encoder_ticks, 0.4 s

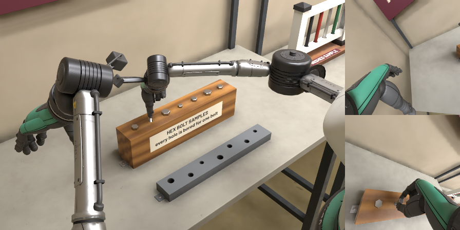R joints 91 36 -84 70 49 -89 84, 653 -276 148, -1 0 -100, 64 -77 -1, 2, tips 17 36 124, 16 60 125, 7 45 62, -10 43 56, -22 42 51. L joints 98 35 -60 89 63 -97 44, 577 144 354, 0 0 -100, -100 0 0, 96, tips 15 12 123, 21 -106 124, 4 -106 125, -13 -107 122, -28 -104 102. Torso joints 277. Base. Camera 132 515 837, 39 -70 -60, -88 -48 -1
3088,2452,1088,2848,2611,1034,3005,2,17,36,124,16,60,125,7,45,62,-10,43,56,-22,42,51,3167,2452,1363,3060,2761,943,2554,96,15,12,123,21,-106,124,4,-106,125,-13,-107,122,-28,-104,102,277,0,0,2048

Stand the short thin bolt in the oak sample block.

3076,2462,1086,2864,2606,1050,3000,0,18,48,120,18,47,121,7,45,62,-10,43,56,-21,41,51,3167,2452,1363,3060,2761,943,2554,96,15,12,123,21,-106,124,4,-106,125,-13,-107,122,-28,-104,102,277,0,0,2048
